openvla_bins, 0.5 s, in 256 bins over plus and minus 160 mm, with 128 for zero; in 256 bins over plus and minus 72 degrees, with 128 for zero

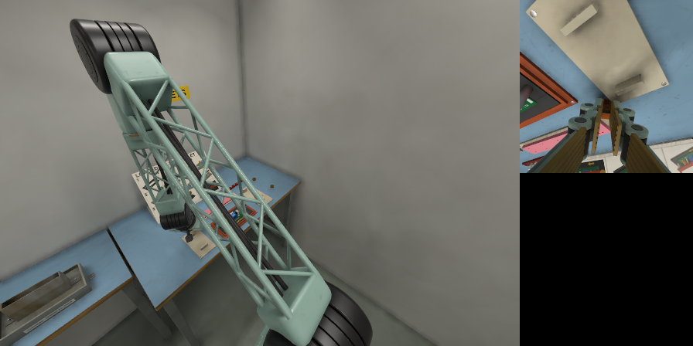R -325 275 962, -9 36 93, -99 7 -12, 12. Base. Camera 803, 0 -83 -56

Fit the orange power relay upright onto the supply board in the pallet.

122 111 120 128 140 148 14 128 128 128
